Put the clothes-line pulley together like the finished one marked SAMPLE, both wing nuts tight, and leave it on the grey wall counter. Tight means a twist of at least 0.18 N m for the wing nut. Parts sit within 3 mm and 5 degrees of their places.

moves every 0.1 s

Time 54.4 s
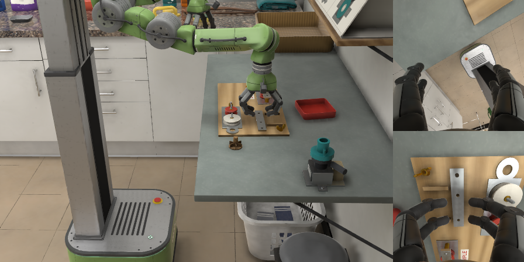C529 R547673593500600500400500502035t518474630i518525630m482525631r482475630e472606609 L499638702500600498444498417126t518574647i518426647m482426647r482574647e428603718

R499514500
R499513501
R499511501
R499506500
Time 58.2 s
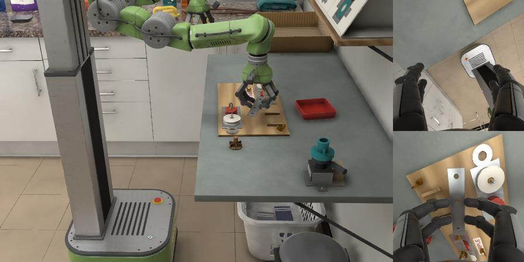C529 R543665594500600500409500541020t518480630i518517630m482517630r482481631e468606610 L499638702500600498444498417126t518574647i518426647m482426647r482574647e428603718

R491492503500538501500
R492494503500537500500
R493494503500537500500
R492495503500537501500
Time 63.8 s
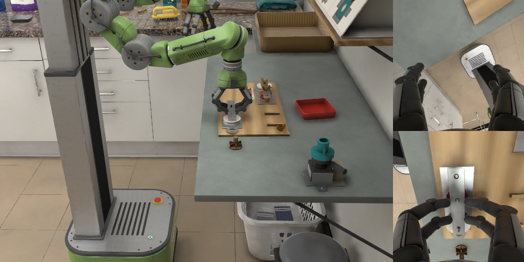C529 R525672600500600500600500498023t518479630i518518630m482518631r482480631e450624614 L499638702500600498444498417126t518574647i518426647m482426647r482574647e428603718

Rt500494500i500507500m500507500r500494500
Rt500493500i500510500m500510500r500492500
Rt500494501
Rt500497500m500505500r500496500
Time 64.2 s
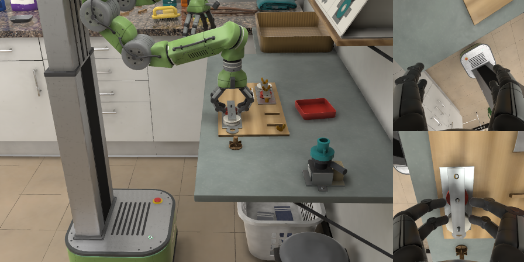C529 R525672600500600500600500498040t518472631i518527630m482527631r482473631e450624614 L499638702500600498444498417126t518574647i518426647m482426647r482574647e428603718

Rt500499500
hold
R499498500
R499496500
R499493500
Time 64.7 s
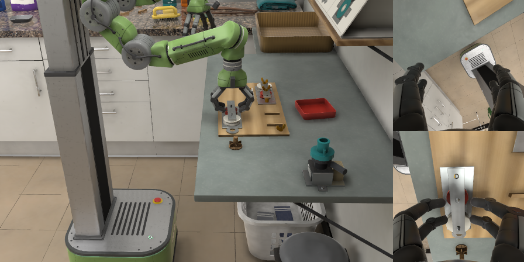C529 R525672600500600500600500498041t518471630i518528630m482528631r482472631e451624614 L499638702500600498444498417126t518574647i518426647m482426647r482574647e428603718

R499490500
R499486501
R499482500
R499479500
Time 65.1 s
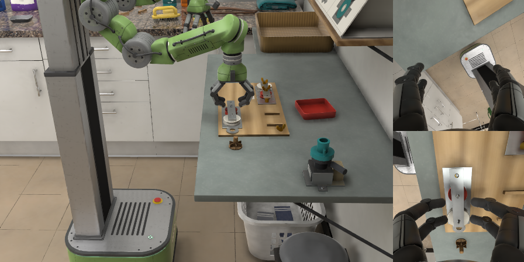C529 R525666600500600500600500498041t518471630i518528630m482528631r482472631e451622614 L499638702500600498444498417126t518574647i518426647m482426647r482574647e428603718

R499477500
R499479501
R499484501
R499492500
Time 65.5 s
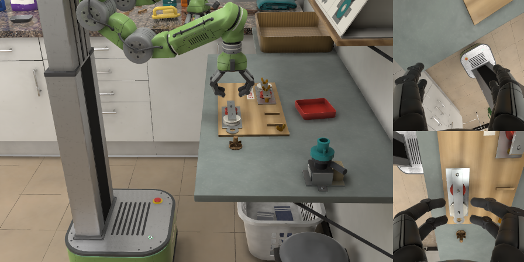C529 R524657601500600500600500498041t518471630i518528630m482528631r482472631e452618614 L499638702500600498444498417126t518574647i518426647m482426647r482574647e428603718

hold
hold
hold
Rt500495506i500506506m500506506r500494506
Rt500486512i500520514m500519514r500481514
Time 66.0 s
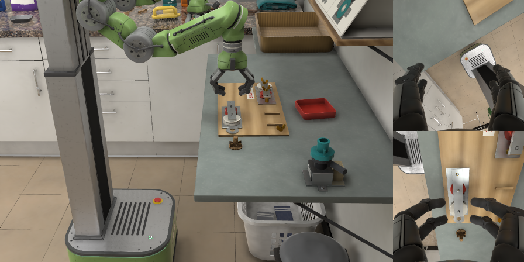C529 R525657600500600500600500498044t518470632i518530632m482530632r482470632e453618614 L499638702500600498444498417126t518574647i518426647m482426647r482574647e428603718

Rt500469516i500535516m500535516r500465516
Rt500465510i500537509m500537509r500463509
Rt500474504
Rt500486499m500511499r500489499
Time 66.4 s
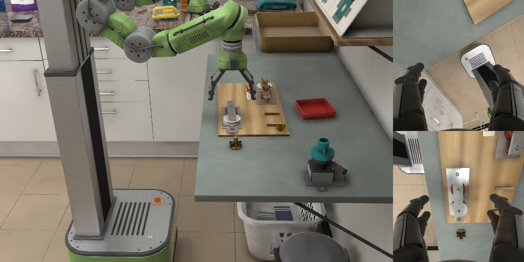C529 R525657600500600500600500498123t518432648i518571647m482571647r482429647e453618614 L499638702500600498444498417126t518574647i518426647m482426647r482574647e428603718

Rr500497499
Ri500501500
R501499499t500504500i500497500m500497500r500503500
R509500495500494500500t500511500i500491500m500491500r500508500
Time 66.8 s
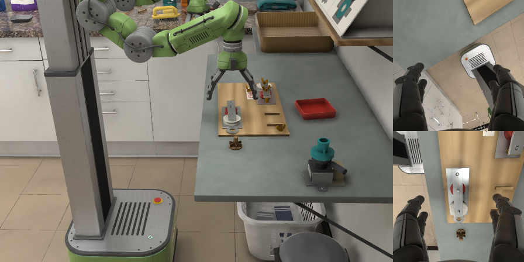C529 R525657600500600500600500498126t518428647i518573647m482573647r482427647e453618614 L499638702500600498444498417126t518574647i518426647m482426647r482574647e428603718

R518500489500486500500t500512500i500489500m500489500r500512500
R526500484500474499500t500509499i500489499m500490499r500511499
R530500481500463499500t500506499i500489499m500490499r500510499
R531499480500458499500t500504500i500489500m500489500r500511500
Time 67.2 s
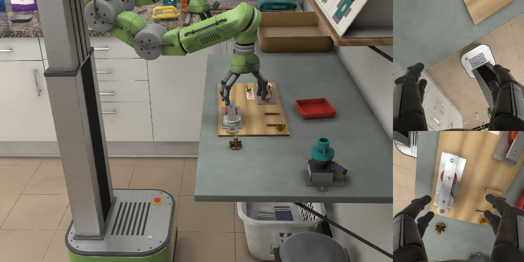C529 R535657593499600500594501534101t518441646i518558646m482559647r482442646e463614610 L499638702500600498444498417126t518574647i518426647m482426647r482574647e428603718

R530498482500456499500t500505500i500488500m500488500r500512500
R527498483499456499500t500506500i500487500m500488500r500513500
R526499483499457499500t500508500i500488500m500488500r500512500
R526500484500457499500t500508500i500488500m500488500r500512500
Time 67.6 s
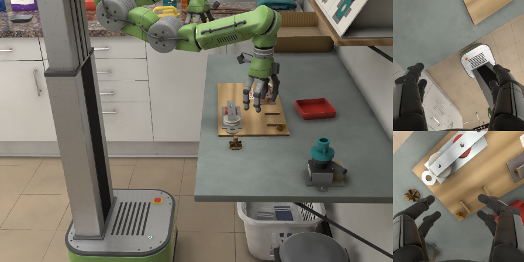C529 R548657585499600500553501585078t518449646i518543646m482545647r482456646e475606605 L499638702500600498444499417126t518574647i518426647m482426647r482574647e428603718

R526500484500456498500t500508500i500488500m500488500r500512500
R525503484500457498500t500509500i500488500m500488500r500512500
R523506486500459499500t500509500i500488500m500488500r500512500
R516510491499471499500t500511500i500488500m500488500r500512500
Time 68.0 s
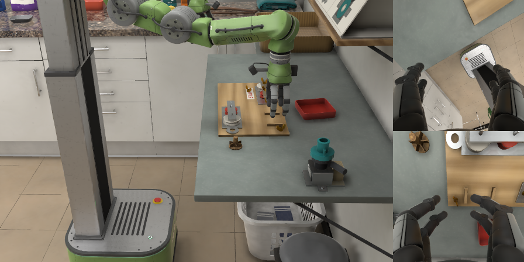C529 R559659577499600501491499600053t518460647i518529647m482530647r482471647e486598600 L499638702500600498444499417126t518574647i518426647m482426647r482574647e428603718

R508512495499484498500t500512500i500488500m500488500r500512500
R502508499t500512500i500495500m500495500r500505500
R499502501t500512500i500496500m500495500r500505500
Rt500509500i500499500m500499500r500501500
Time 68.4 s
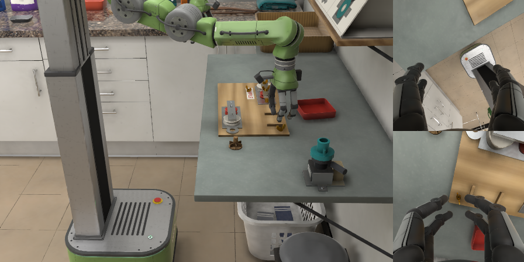C529 R561663576500600500477500597028t518475647i518519647m482521647r482480647e487597599 L499638702500600498444498417126t518574647i518426647m482426647r482574647e428603718

R499499500500500500500t500502499i500492498m500492498r500508498
R499499500t500501500i500499500m500498500r500501500
Rt500502500i500499500m500498500r500502500
Rt500507499i500494498m500494498r500506498
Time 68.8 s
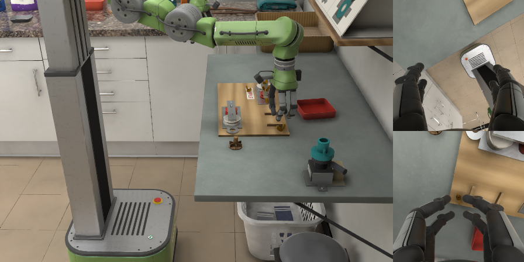C529 R561663576500600500477500597021t518479646i518516646m482517646r482484646e488597599 L499638702500600498444498417126t518574647i518426647m482426647r482574647e428603718

Rt500503500i500501500m500501500r500499500
Rt500502499i500497499m500497499r500503499
Rt500499501i500504502m500504502r500496502
Rm500503501
hold
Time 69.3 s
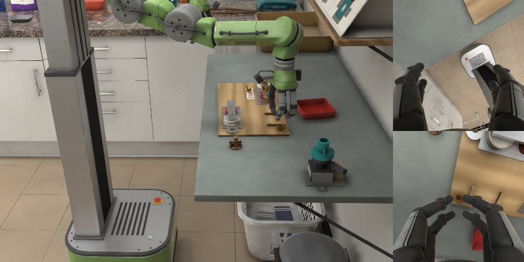C529 R561663576500600500477500597017t518482646i518516647m482516647r482484647e487597599 L499638702500600498444498417126t518574647i518426647m482426647r482574647e428603718

Ri500502500r500498500
R499499501500497500500
R499501501500484500500
R499502500500470500500
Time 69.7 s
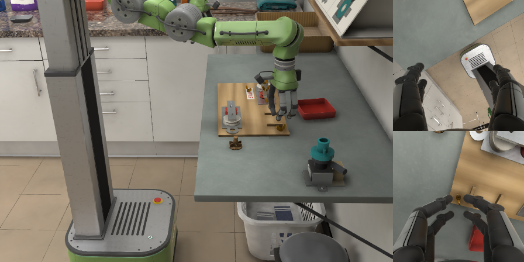C529 R561663576500600500467500594019t518482647i518518647m482518647r482483647e488596599 L499638702500600498444498417126t518574647i518426647m482426647r482574647e428603718

R499502500500459500500
R499501501500453499500
R499501501500451499500
R498501501499451500500
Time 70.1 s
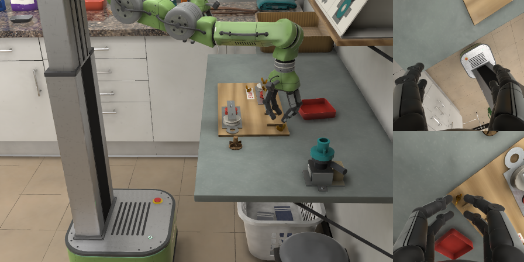C529 R562664576500600500415500553019t518482647i518518647m482518647r482482647e488595599 L499638702500600498444498417126t518574647i518426647m482426647r482574647e428603718

R498501500499451500500
R499501501500450500500
R499500501500450500500
R499500500500450500500
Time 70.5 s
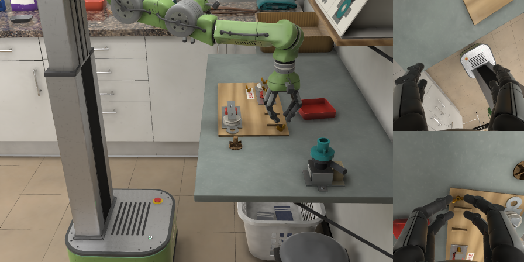C529 R561665576500600500402500480019t518482647i518518647m482518647r482482647e488593599 L499638702500600498444498417126t518574647i518426647m482426647r482574647e428603718

R498501500500450500500
R499501500500450499500
R499501501500451500500
R499501501500451500500e502500500
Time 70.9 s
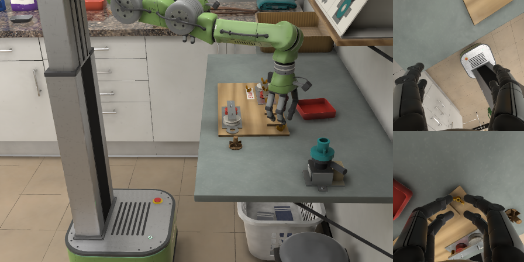C529 R561666576500600500443500418019t518482647i518518647m482518647r482482647e489591599 L499638702500600498444498417126t518574647i518426647m482426647r482574647e428603718

R499501501500450500500
R498502500500451500500e500502500
R499503500500459499500
R498508501500470500500
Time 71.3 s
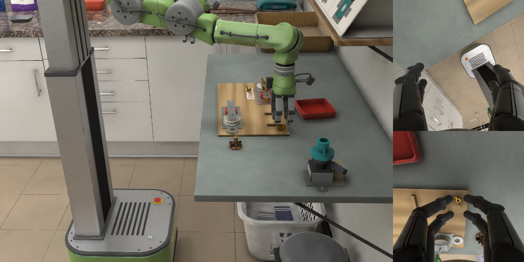C529 R561668576500600500509500400019t518482647i518518647m482518647r482482647e488592599 L499639702500600498444498417126t518574647i518426647m482426647r482574647e428604718

R499512501500484500500
R499515501
R499509500500499499500
hold
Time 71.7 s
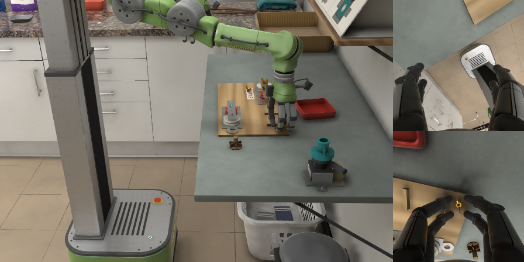C529 R562673576500600500524500403019t518482647i518518647m482518647r482482647e489593599 L499638702500600498444498417126t518574647i518426647m482426647r482574647e428604718

hold
R498499501
hold
hold
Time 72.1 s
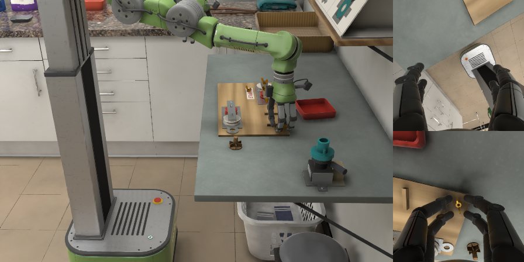C529 R561673576501600500524500403019t518482647i518518647m482518647r482482647e489593599 L499638702500600498444498417126t518574647i518426647m482426647r482574647e428604718

hold
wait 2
R498498501t500505500i500495500m500495500r500505500
hold
Rt500505500i500495500m500495500r500505500
